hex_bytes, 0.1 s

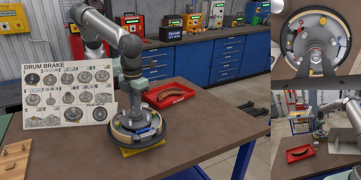R -22 344 553, 0 100 0, 65 0 -76, 23. Camera 487, -3 44 90, 100 6 0

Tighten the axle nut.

7FF8028078037F4AA6FFF
